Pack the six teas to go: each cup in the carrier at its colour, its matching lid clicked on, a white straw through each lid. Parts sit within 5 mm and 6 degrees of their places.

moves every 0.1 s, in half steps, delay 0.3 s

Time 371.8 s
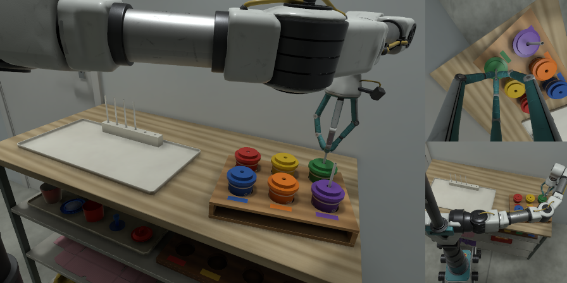C526 R578581415500600502400500492007t500490700i509505700m492505700e523510342

R495496498
hold
hold
R496476497
R493456499
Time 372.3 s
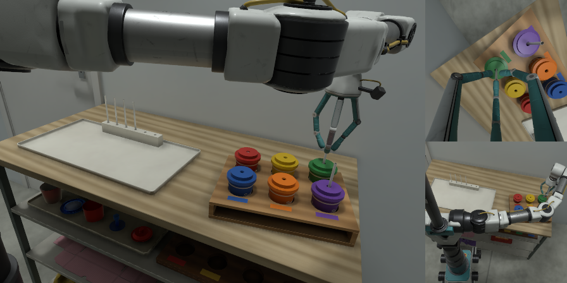C526 R578581415500600502400500492019t500484700i514508700m486508700e523510342

R475432509
R453422522
R421436540
R395458554
R379480562
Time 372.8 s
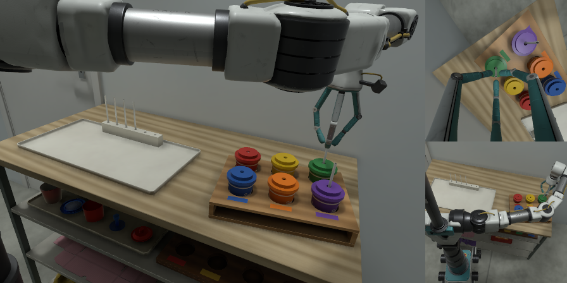C526 R577576415500600502400500492019t500484700i514508700m486508700e523509342

R372494565
R369500565e503500521
R367502566e502500529
R368504567e502500540
R368504567
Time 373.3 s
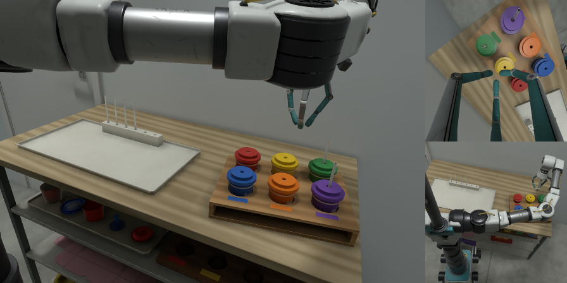C526 R558568425500600502400501492019t500484700i514508700m486508700e523508343

R370504566
R370504566
R369504565
R370504566498500501500
R370504566
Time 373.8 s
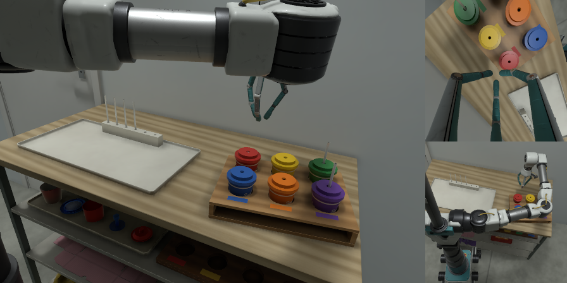C526 R532569439500600501400500492019t500484700i514508700m486508700e523509350

R370504566
R370504566e484504585
R369504565
R368502567
R368502567
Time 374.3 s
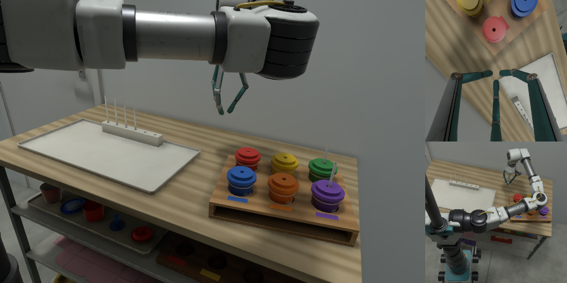C526 R507571452500600501400500492019t500484700i514508700m486508700e521511365

R370504566
R370504566
R369504565
R369504565
R369504565
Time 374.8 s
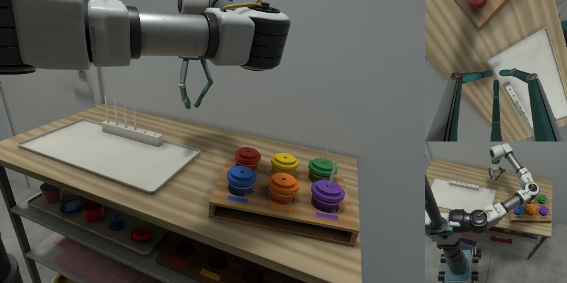C526 R481572466500600500400500492019t500484700i514508700m486508700e515511385

R370504566
R370506566
R370508566
R375516563
R384528559
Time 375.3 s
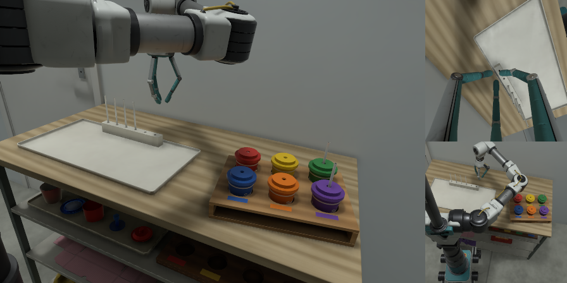C526 R455573479500600500400500492019t500484700i514508700m486508700e503513405

R417544540
R453556522
R482550508
R494534501500500500500
hold
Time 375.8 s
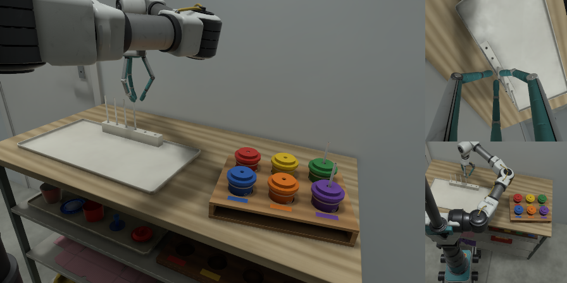C526 R431578491500600500400500492019t500484700i514508700m486508700e487515422

R496506497
hold
hold
hold
hold
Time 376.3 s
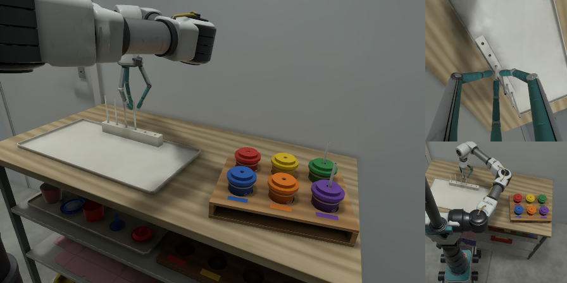C526 R429585492500600500400500492019t500484700i514508700m486508700e485518423

hold
Rt500502501i497499501m502499501
hold
Rt500502500i497498500m503498500
Rt500504499i496497499m504498499
Rt500504499m504497499
hold
Rt500503500m502499500
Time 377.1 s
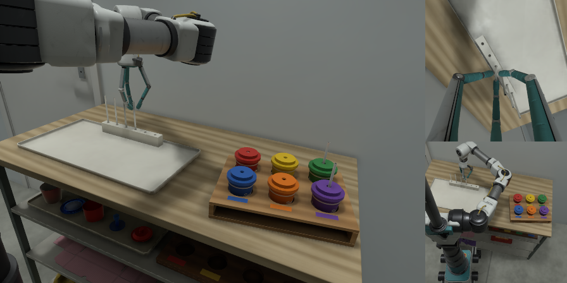C526 R429585492500600500400500492015t500486700i511507701m488507701e485518423

hold
hold
hold
hold
hold
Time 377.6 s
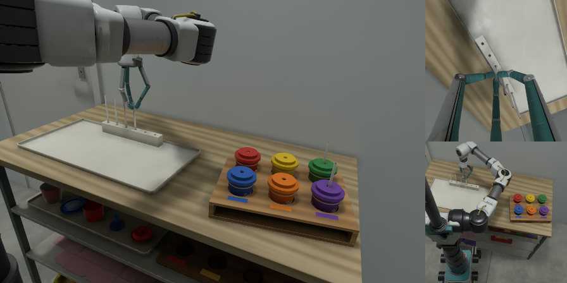C526 R429585492500600500400500492006t500491700i508504700m492505700e485518423

R499498498
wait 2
R499478498
R499456498
R499420498
R502396492
R521386477
